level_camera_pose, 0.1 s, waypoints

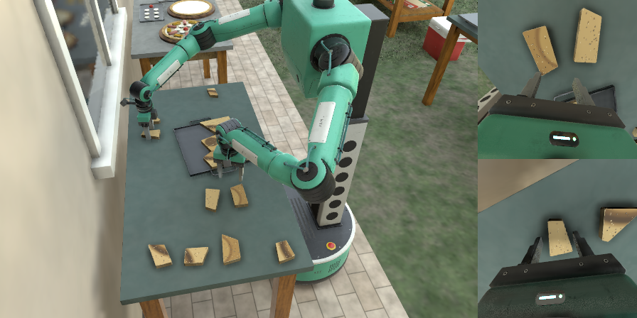R -403 1014 1299, 0 100 0, 2 0 100, 63. L -39 969 974, 0 100 0, -97 0 25, 66. Base. Camera 1039, -1 67 74, 100 1 0
R399754575500600500502500600063 L490742494500600500403500525066 B500500500

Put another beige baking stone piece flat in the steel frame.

R399753575 L495744487500600500400500497066 B500501500
